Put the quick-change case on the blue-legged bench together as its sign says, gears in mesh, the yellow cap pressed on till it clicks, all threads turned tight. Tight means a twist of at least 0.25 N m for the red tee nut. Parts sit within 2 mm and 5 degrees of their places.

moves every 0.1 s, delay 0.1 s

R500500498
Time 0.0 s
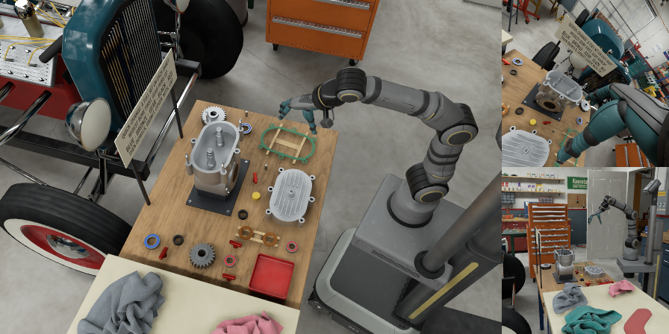C555 R534707432500600500415500553081t513490603i518589604m503590605e630692418

R498504500
R495509504
R490518511
R485527518
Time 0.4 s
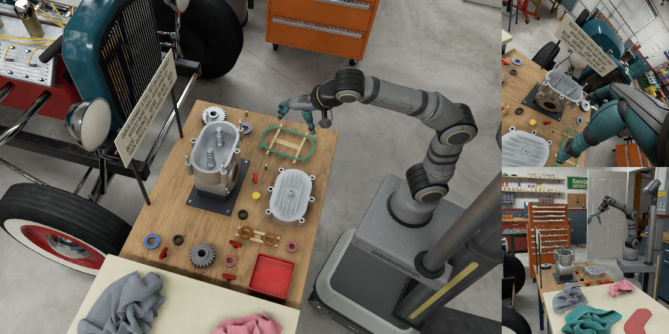C555 R533709433500600500415500553081t513490603i518589604m503590605e629692418

R479537526
R474544531
R471549534
R470550535
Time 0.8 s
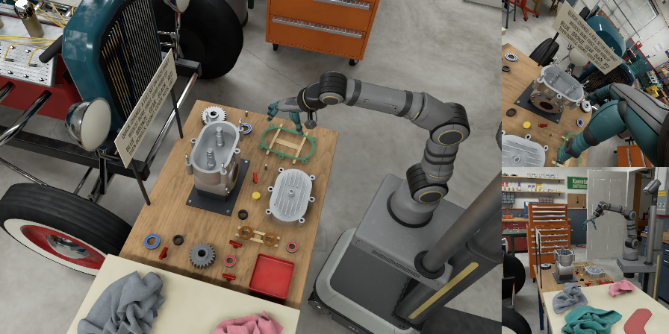C555 R525721442500600500415501553081t513490603i518589604m503590605e626693419

R472548534
R474545532
R479537525
R484527518
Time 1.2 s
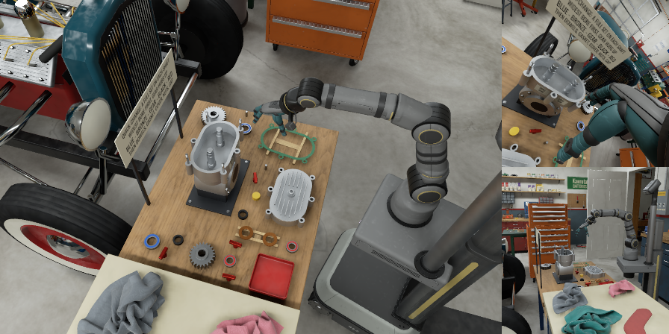C555 R516737454500600499415501553081t513490603i518589604m503590605e617695421

R491516510
R496508504
hold
hold
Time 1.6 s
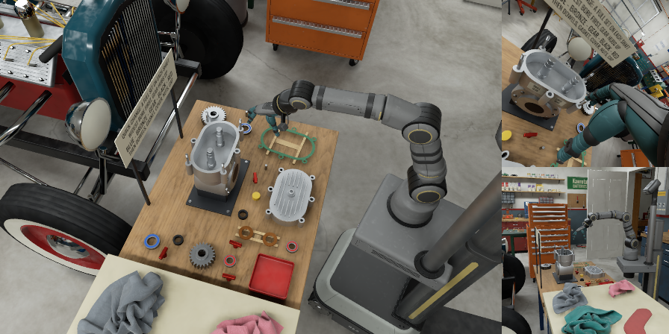C555 R512742458500600500415500553081t513490603i518589604m503590605e612697422

hold
hold
hold
R501500497
hold
R501500496
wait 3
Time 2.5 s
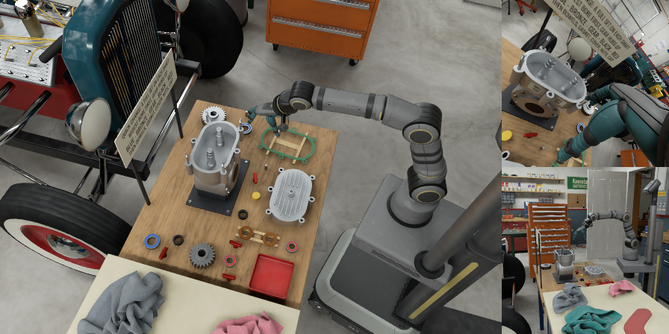C555 R512742458500600500415500553081t513490603i518589604m503590605e612697422

hold
Rt504502501i500502499
Rt528520501i501511495m500507499
Rt548546491i502519490m500517496
Rt546569474i504528480m500532486
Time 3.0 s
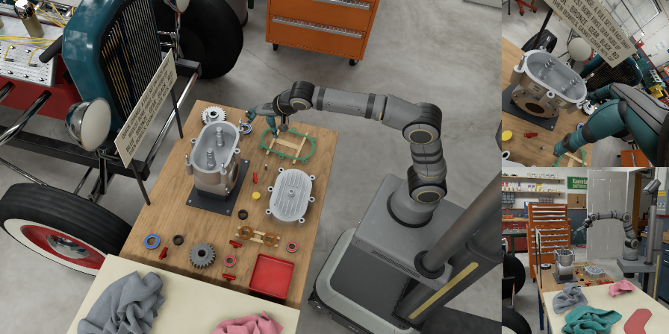C555 R512742457500600500415500553081t527498605i518593602m503593605e612697422

Rt516577461m500531483
Rt492559466m500517489
Rm500508493
Rt488512494i501503497m500501498
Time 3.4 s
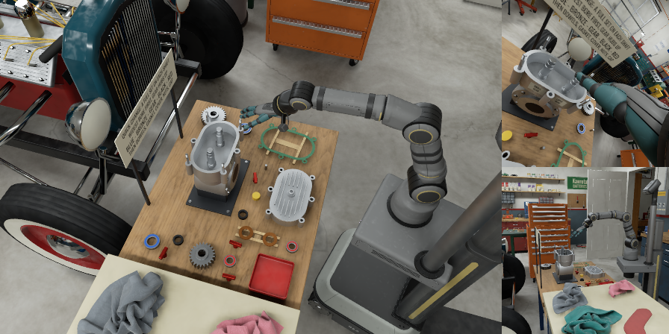C555 R512742457500600500415500553029t559578567i521615587m503624590e612697422

Rt493499504i502499501m500484510
Rt491492511i502489509m501436514
Rt485486513i502480514m501411483
Rt481485510i501480513m501428455
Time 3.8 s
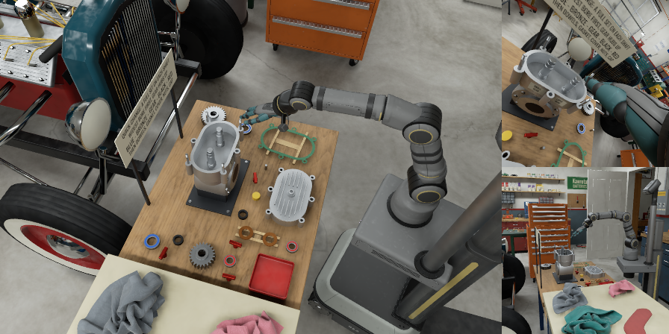C555 R512742457500600500415500553007t546580572i523611592m504588605e612697422

Rt485489505m501466451
Rt490496501i500493503
Rt497498500m500500492
Rt499498500i500498500m500500497
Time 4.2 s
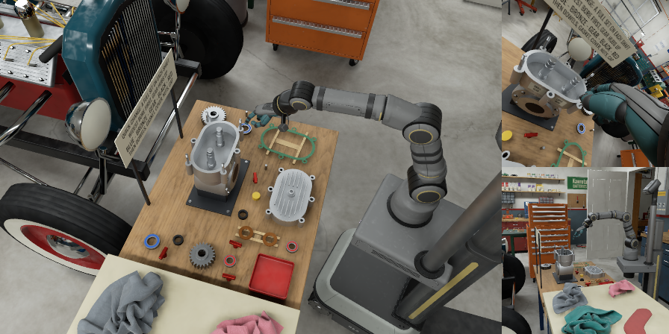C555 R512742457500600500415500553000t528568579i524594602m505534555e612697422

Rt500497501 B501503502
Rt499498501 B505512508
B509524518
B514538527
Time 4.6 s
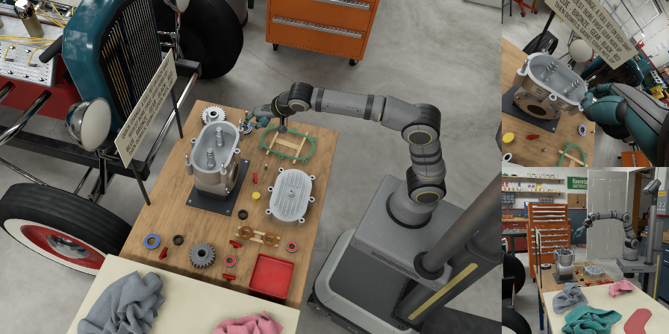C555 R510742454500600499414500552000t528566579i524592602m505534554e610697421

R499501497 B518548534
B521557540
B522561544
B522563544
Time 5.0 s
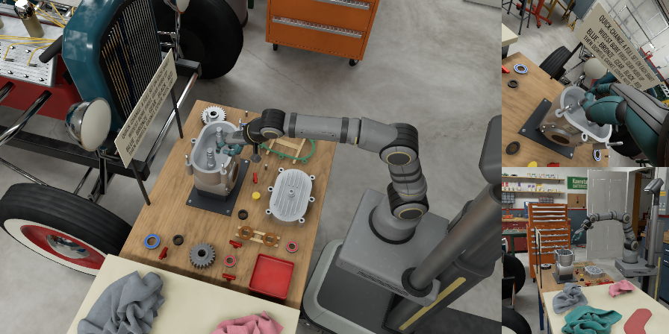C555 R488742426500600500410500543000t527566579i524592602m505534554e594697405

B521562542
B519557540
B517548535
B514537527
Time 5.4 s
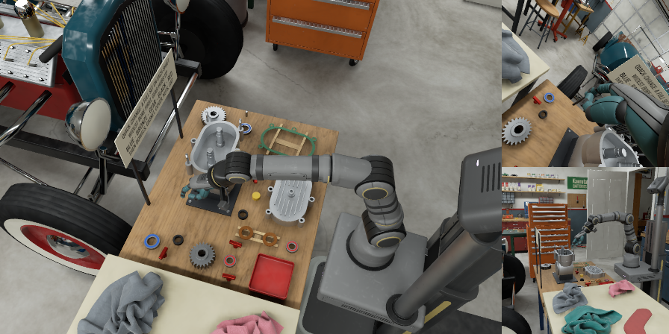C555 R468742390500600500405500532000t527566579i524592602m505534554e577696382

B509524518
B504511509
hold
hold
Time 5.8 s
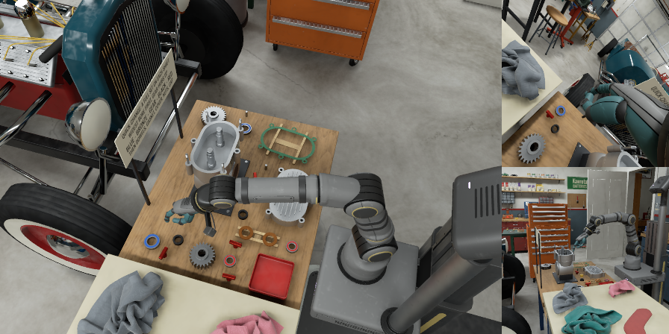C555 R462742376500600500404500527000t527566579i524592602m505534554e570696370

hold
hold
hold
hold
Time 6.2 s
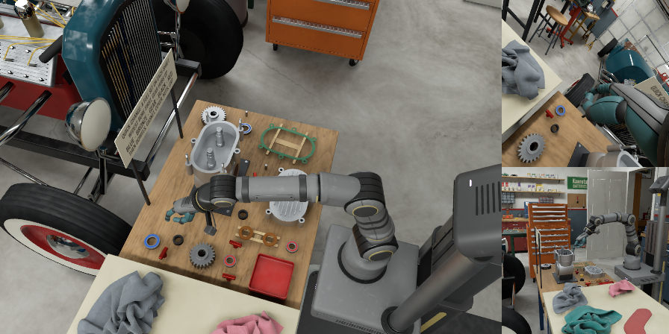C555 R462742376500600500404500528000t527566579i524592602m505534554e570696371

R500507502
R497513504
R491525508
R487534511
R482545514
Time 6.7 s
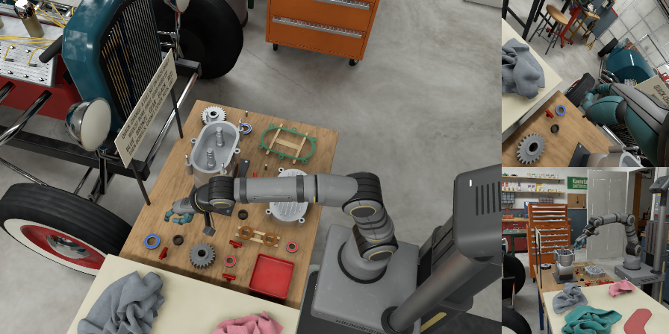C555 R460746378500600500404500527000t527566579i524592602m505534554e568697371

R479552516
R477557517
R477559518
R477559518500499501500
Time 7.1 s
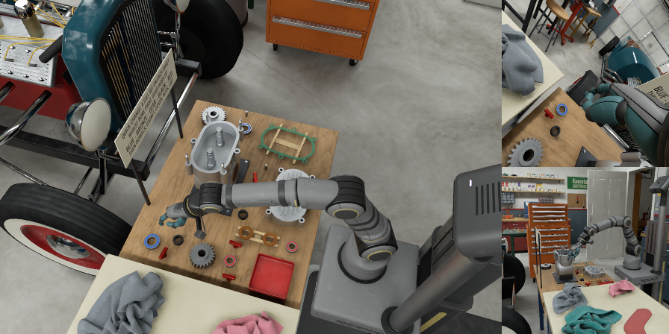C555 R453762382501600500404501528000t527566579i524592602m505534554e559701371

R477559518
R477559518
R477559517
R478559517
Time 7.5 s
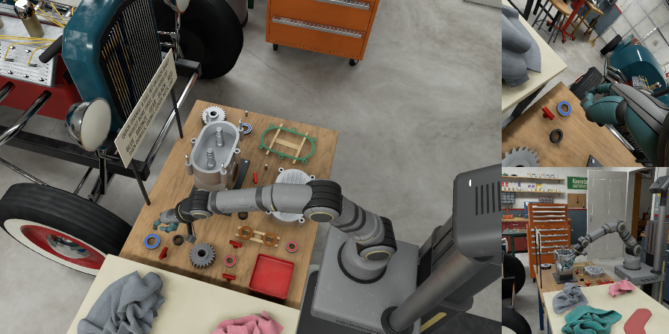C555 R443784389500600500404501527000t527566579i524592602m505534554e544712374

R480559516
R484555513
R489549510
R493538506
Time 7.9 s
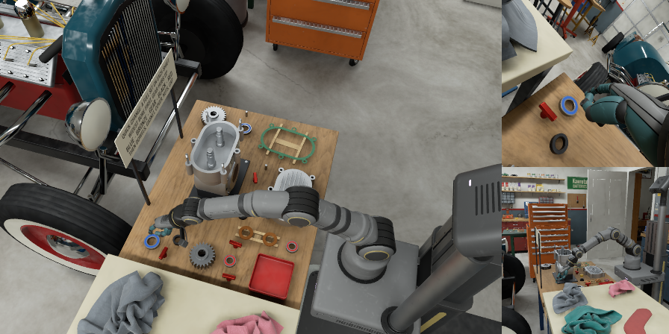C555 R436803394500600500404501527000t527566579i524592602m505534554e535725378

R497528503
R500516501
hold
hold
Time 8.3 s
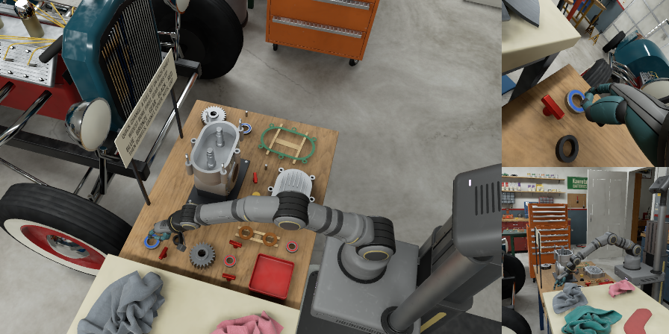C555 R434812395500600500404500527000t527566579i524592602m505534554e532730378

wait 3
R503500501
R503500502
hold
hold
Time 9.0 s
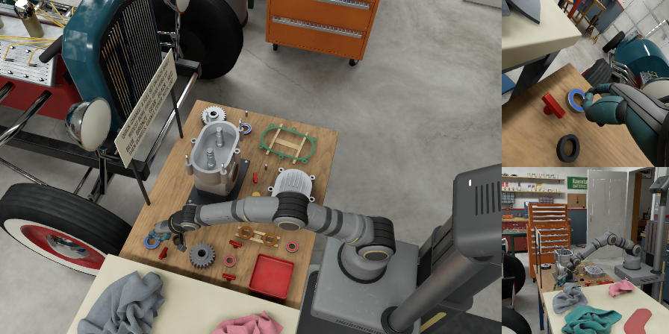C555 R434813396500600500404500527000t527566579i524592602m505534554e532730378

hold
R502506500500499500500
R502512499
R502517499
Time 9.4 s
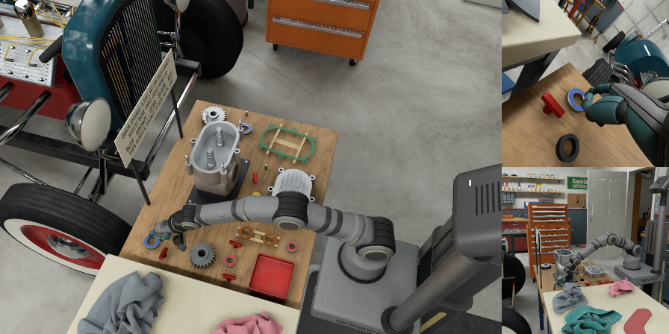C555 R434813396500600500403500526000t527566579i524592602m505534554e532730379

R503519499
R507516500
R512512501
R517506502
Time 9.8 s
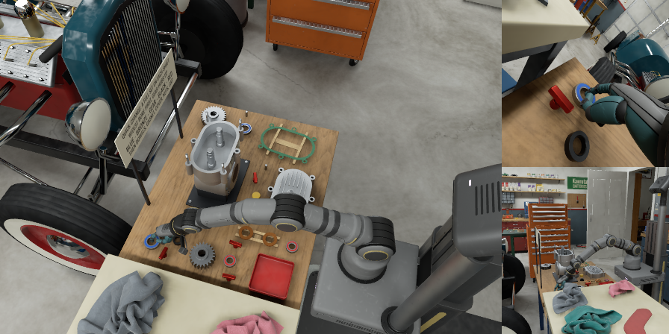C555 R435819396500600500403500526000t527566579i524592602m505534554e531734379

R520503502
R521501502
R520501502i500499501
R514500501
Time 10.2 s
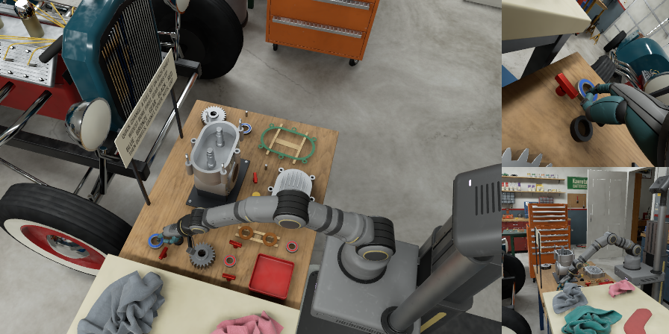C555 R440820396500600500403500526000t527566579i524593601m505534554e533730379

hold
hold
hold
R501494500
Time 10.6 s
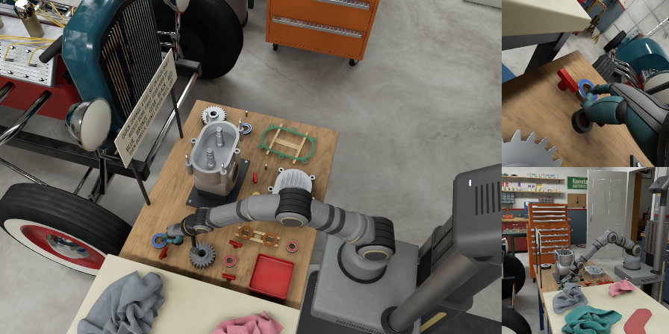C555 R442820397500600500403500526000t527566579i524593602m505534554e534727379

R500488500
R498477500
R497470500499502501500
R491468500496504502500
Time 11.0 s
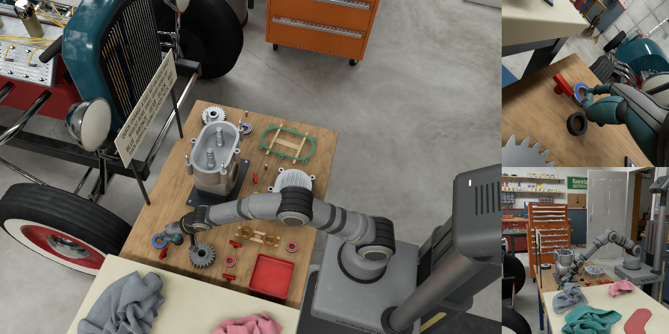C555 R442816397500600500403500526000t527566579i524592602m505534554e535726379

R484470501494507502500
R482477502493507502500
R485484503495506502500
R492491502
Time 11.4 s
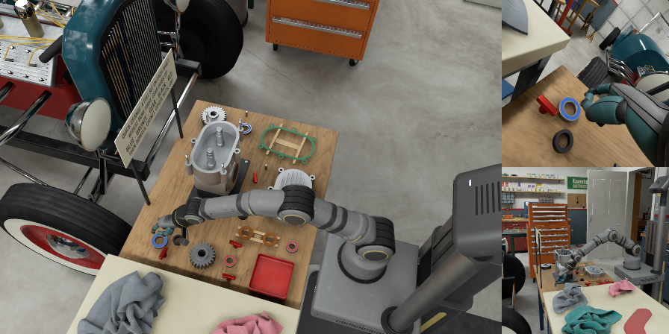C555 R436806397498600494405500533000t527566579i524592602m505534554e535725380

hold
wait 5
R502501500
hold
hold
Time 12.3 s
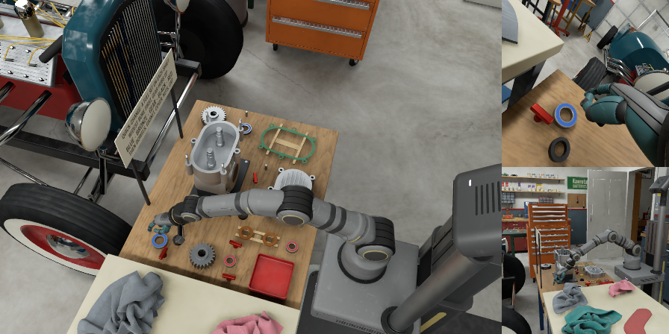C555 R434805397497600492406500534000t527566579i524592602m505534554e535726380

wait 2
Rt500498502m500500501
Rt499486514i498499501m500499511
Rt495463525i496498501m499509534
Rt490440524i494498502m499535548
